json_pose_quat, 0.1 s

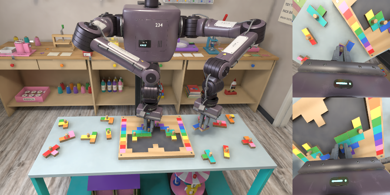R 435 -22 37, 0 0 -100, -34 -94 0, 17. L 464 227 76, -1 0 -100, -70 -71 0, 10. Base. Camera 1133 -96 651, -84 7 -53, 6 100 3
{"right": {"position": [0.435, -0.022, 0.037], "rotation": [0.000, -0.985, 0.170, 0.001], "gripper": 0.017}, "left": {"position": [0.464, 0.227, 0.076], "rotation": [0.000, 0.926, -0.378, -0.004], "gripper": 0.010}, "base": [0.000, 0.000, 0.000]}

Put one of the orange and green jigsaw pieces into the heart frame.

{"right": {"position": [0.434, -0.026, 0.055], "rotation": [0.001, -0.986, 0.168, 0.000], "gripper": 0.024}, "left": {"position": [0.454, 0.198, 0.077], "rotation": [0.001, 0.978, -0.208, -0.004], "gripper": 0.000}}
